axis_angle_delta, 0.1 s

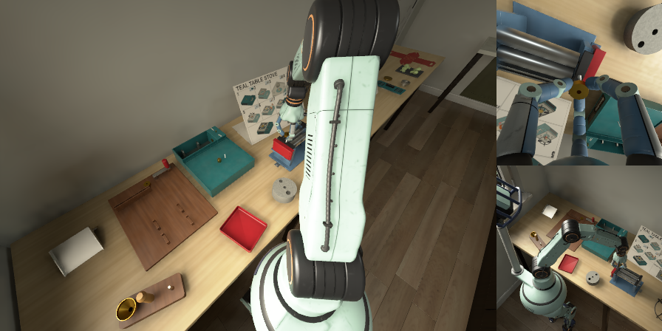R 346 -374 174, -1 0 -100, 18 98 0, 22, tips 0 -19 145, 17 9 145, -16 10 145. Base. Camera 25 158 700, 46 -43 -78, -69 -73 0

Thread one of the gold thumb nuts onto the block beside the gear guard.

position: -0.1 0.0 -0.3; gripper: 0.7; thumb: 0.0 0.7 -0.3; index: -0.9 -0.6 -0.5; middle: 1.0 -0.5 -0.5
